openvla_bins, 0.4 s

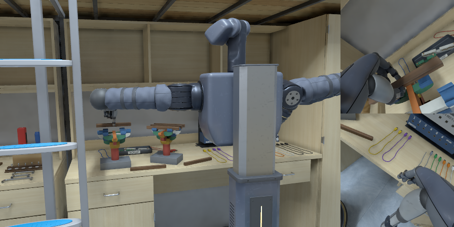R 538 140 1506, -16 98 -10, -40 3 91, 96, tips 15 -12 123, 21 106 124, 4 106 125, -13 107 122, -28 104 102. L -331 57 1623, -3 95 32, 24 32 -92, 6, tips 15 -32 124, 16 -61 125, 7 -44 67, -10 -41 60, -22 -41 54. Base. Camera 478, -2 -99 -11

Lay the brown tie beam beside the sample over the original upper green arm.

128 128 128 128 128 128 255 128 128 128 128 128 128 128 128 128 128 128 128 128 128 128 128 138 127 130 127 127 0 128 128 128 128 128 128 128 128 128 128 128 128 128 128 128 128 128 128
